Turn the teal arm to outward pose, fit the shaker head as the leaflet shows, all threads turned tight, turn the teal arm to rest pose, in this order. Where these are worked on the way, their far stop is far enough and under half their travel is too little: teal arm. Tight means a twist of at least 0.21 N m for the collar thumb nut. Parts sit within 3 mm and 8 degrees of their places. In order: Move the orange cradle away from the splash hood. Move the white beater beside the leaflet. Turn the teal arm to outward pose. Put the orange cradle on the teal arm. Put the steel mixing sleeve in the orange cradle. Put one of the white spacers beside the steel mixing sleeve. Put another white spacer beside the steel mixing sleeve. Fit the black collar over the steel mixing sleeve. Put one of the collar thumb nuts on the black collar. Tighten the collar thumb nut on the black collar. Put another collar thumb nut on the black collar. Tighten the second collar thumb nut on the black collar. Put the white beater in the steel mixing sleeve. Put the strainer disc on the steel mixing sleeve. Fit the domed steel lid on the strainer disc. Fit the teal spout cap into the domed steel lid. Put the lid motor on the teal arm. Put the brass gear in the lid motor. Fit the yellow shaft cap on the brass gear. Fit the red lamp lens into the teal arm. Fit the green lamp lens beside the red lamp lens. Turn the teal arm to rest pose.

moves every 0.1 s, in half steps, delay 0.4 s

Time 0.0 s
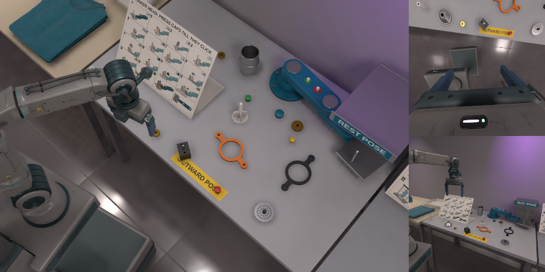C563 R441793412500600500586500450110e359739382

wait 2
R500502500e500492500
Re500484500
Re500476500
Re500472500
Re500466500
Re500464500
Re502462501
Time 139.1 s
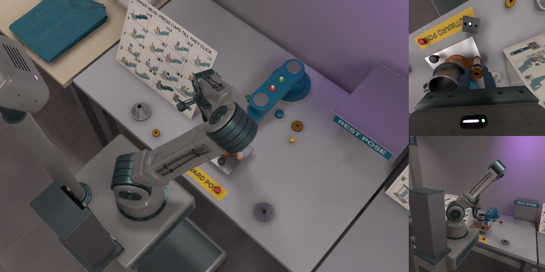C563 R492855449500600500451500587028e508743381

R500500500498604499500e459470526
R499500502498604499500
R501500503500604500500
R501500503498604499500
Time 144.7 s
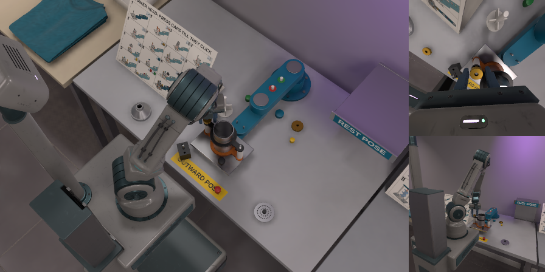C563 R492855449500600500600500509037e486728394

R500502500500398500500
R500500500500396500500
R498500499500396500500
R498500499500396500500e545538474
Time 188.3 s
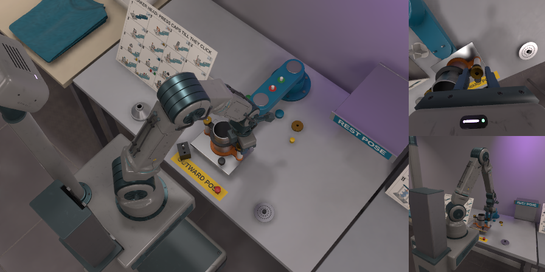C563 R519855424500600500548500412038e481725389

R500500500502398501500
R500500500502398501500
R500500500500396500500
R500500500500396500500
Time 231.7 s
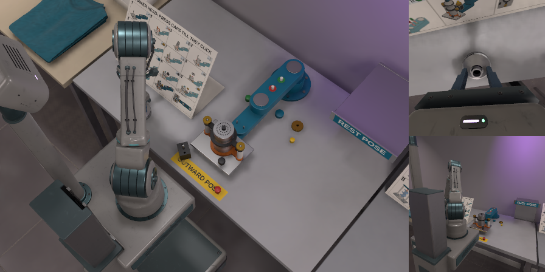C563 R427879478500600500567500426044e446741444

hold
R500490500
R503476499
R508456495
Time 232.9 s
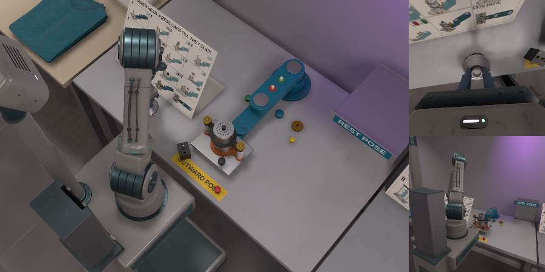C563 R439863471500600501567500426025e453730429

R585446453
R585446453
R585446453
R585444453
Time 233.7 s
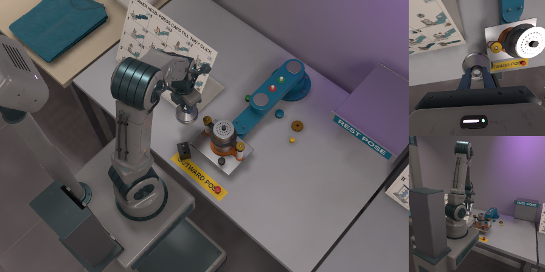C563 R477839451500600501567500426025e456717395

R570478462
R552508472
R534532481
R517538492
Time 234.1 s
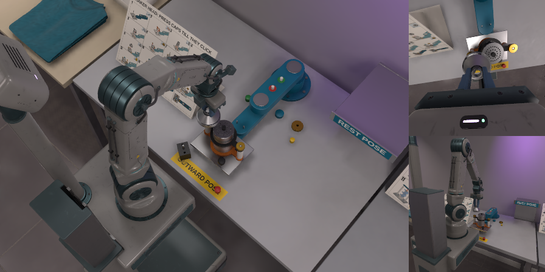C563 R495828442500600501567500426025e450716388

R507530497
R500516500
hold
hold
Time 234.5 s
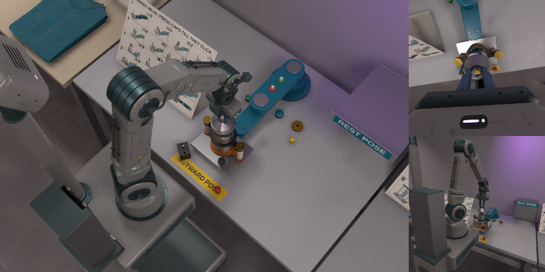C563 R505830436500600500567500426025e455716388

hold
R500500500499500502500
hold
hold
hold
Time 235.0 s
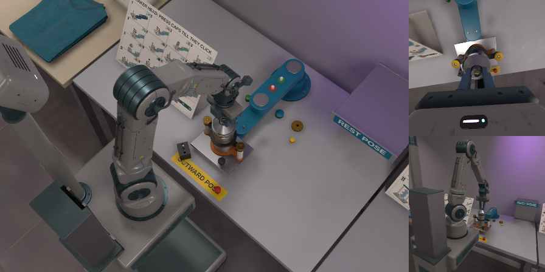C563 R506833436501600500567500426025e458717389

hold
R498504499
R498506499
R498508499
R500508500
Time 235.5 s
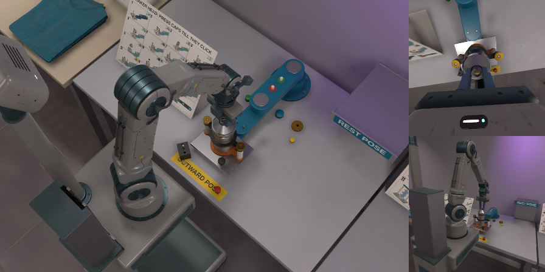C563 R506833436500600500567500426025e459717389

R500510500
R500510500
R500510500
R500508500
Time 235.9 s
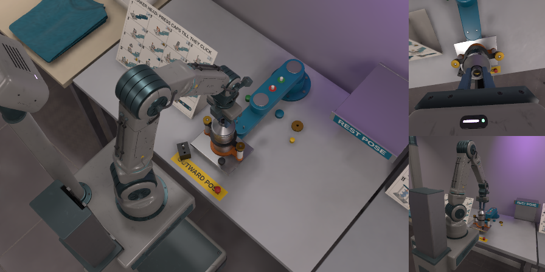C563 R505835436500600500567500426025e459717390

R500508500
R500510500
R500510500
R500510500
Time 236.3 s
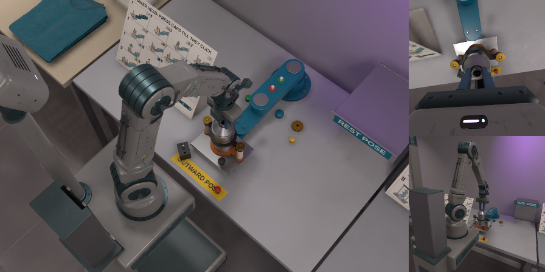C563 R505837436500600500567500426025e461718390

R498508499
R498510499
hold
hold
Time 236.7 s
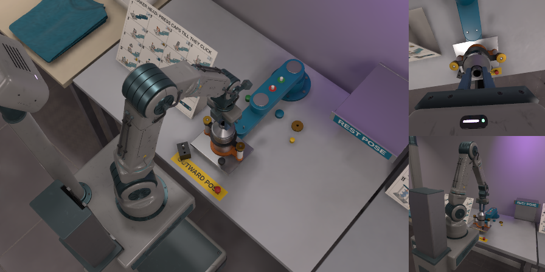C563 R505839436500600500567500426025e463718391

hold
R500500500500500500500
hold
hold
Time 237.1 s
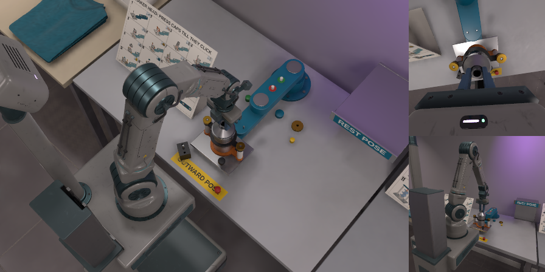C563 R505840436500600500567500426025e463718391

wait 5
R500500500500500500513
hold
hold
R500494500
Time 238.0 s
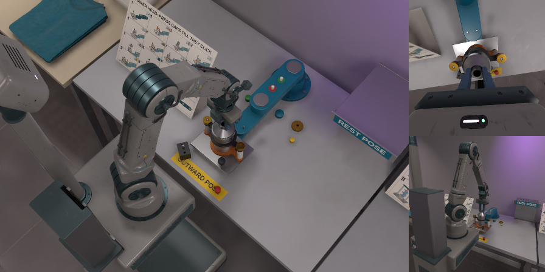C563 R505840436500600500567500426025e463718391

R500486500
R500474500
R503462499
R513458506499508502500
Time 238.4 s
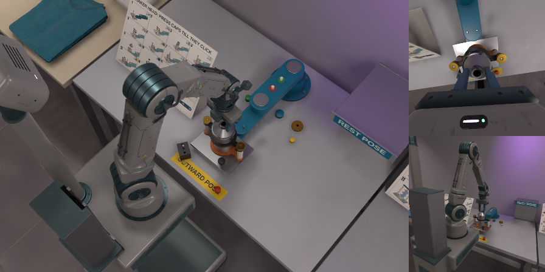C563 R505840436500600500567500426038e463718391

R529460514497516505514
R546484520495524508500
R559512526493532510500
R564532530493536510500
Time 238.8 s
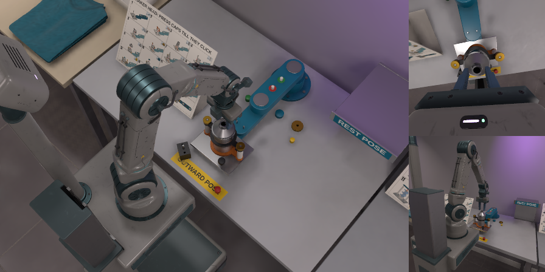C563 R505836436500600500567500426038e459717390

R566540531493536510500
R564542530495536511500
R566542531497536512500
R565542532498536511500
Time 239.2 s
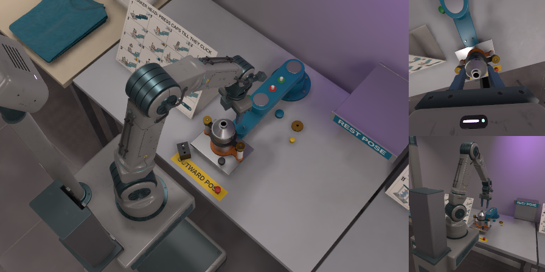C563 R514831441495600497553500415052e467720393

R565542532498536511500
R564540534498536511500
R565540532500536512500
R564542534502536511500
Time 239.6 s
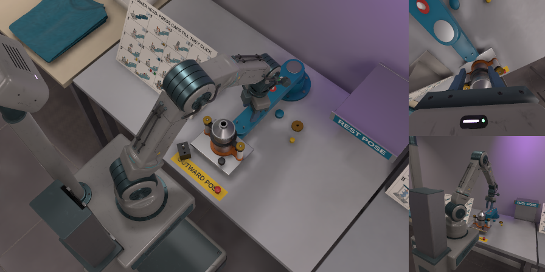C563 R528839448485599496529500404052e486729402

R565542532502536511500
R565540535502536511500
R565540535502536511500
R563546536503536509500
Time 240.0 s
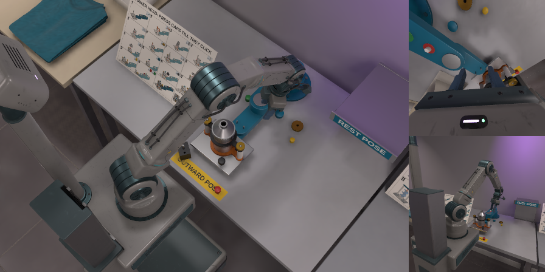C563 R542848455475597499502500400052e500742409

R557554537505534510500
R539562535505528508500
R519568529504520505500
R500558522503510502500
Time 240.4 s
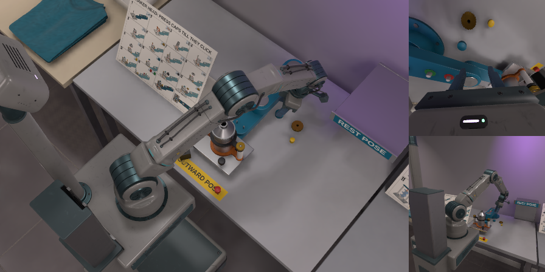C563 R556857463467594508475500403052e513759414

R492540512
R494520506501502498500e504506498
R496508502e504502498
Re502500497
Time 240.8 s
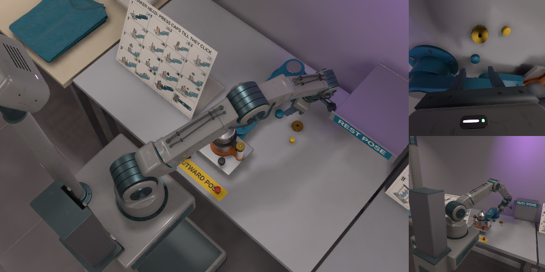C563 R565868469464592517456499410052e521776417

R500500500
hold
R497504501498504496500
R492512502495510492500
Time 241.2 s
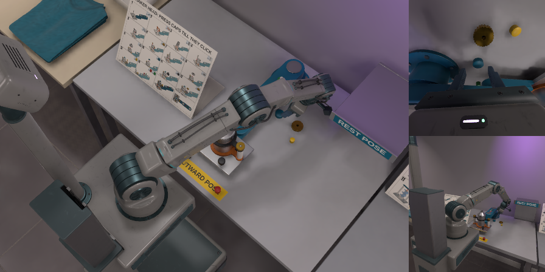C563 R564875472464591519453500412052e522779417

R486518503493516488500
R483524504490522486500
R482530505492518487500
R484538506494512491500
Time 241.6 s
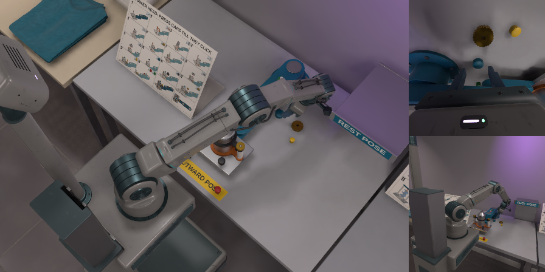C563 R564876472465592519453500412052e521778417

R490536505
R495526504498502499500
R498514503
hold
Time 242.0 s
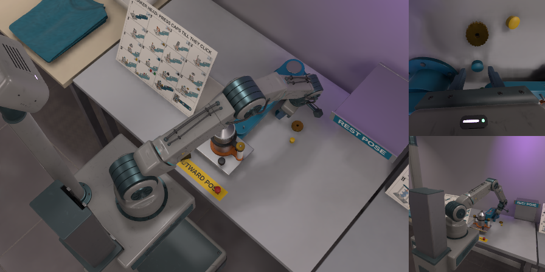C563 R560881473476596517441500419052e517773421

hold
R500500500500500500460
R498500499500500500460
R500500500500500500460
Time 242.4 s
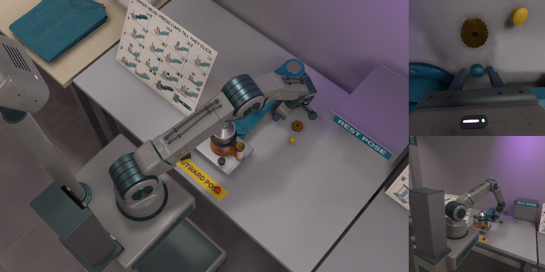C563 R559887474478596517439500421052e517775423

R500498500500500500490
R500500500500500500490
R500500500500500500490
hold
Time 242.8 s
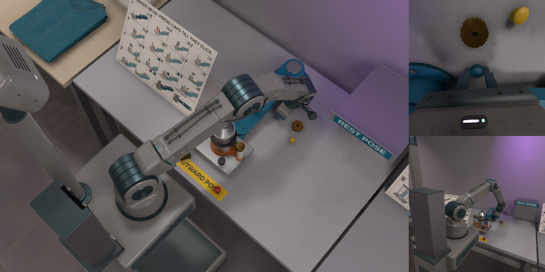C563 R558887474478596517439500421032e517775423

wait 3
R501488498
R503478495
R505468489
R503466481500498500500
R497466457500494500500
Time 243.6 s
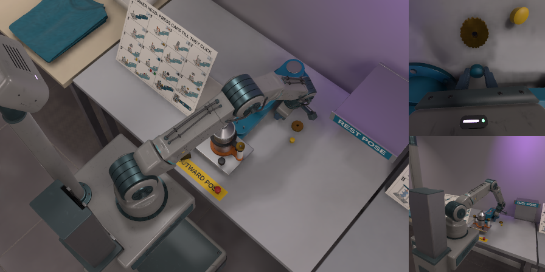C563 R559887474478596517439500421032e517775423

R489474433500490500500
R482484414500486500500
R475492405499484502500
R476500408499486502500
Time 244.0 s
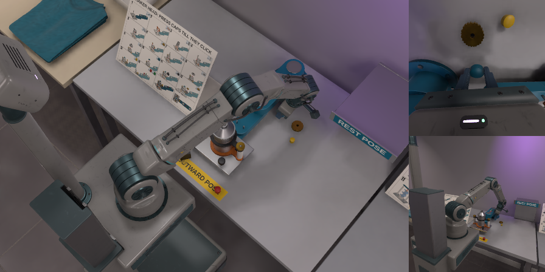C563 R559881472478596517439500421032e516771421

R478508419499488502500
R485524443499490502500
R490536467500494500500
R495536485
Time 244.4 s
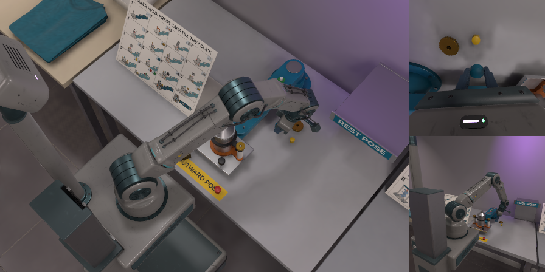C563 R556877455477596514447500415032e515761411

R499526494
R500520500
R500516500
R502510501
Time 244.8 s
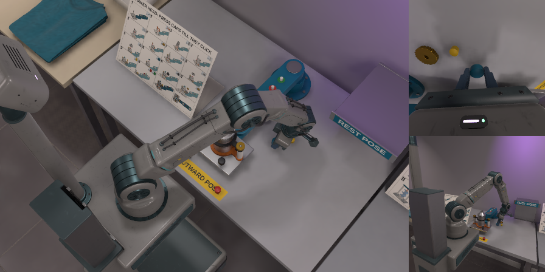C563 R553883441476596513453500411032e517760405

hold
hold
hold
R498500499500500500514
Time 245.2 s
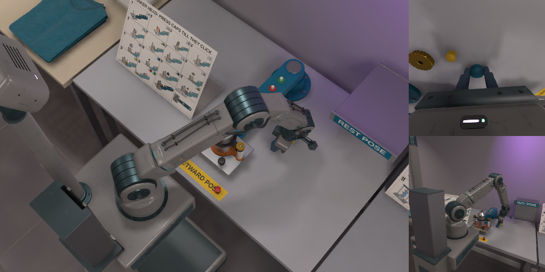C563 R553887441476596513453500412032e518763406

hold
hold
hold
R500492500
R500480500
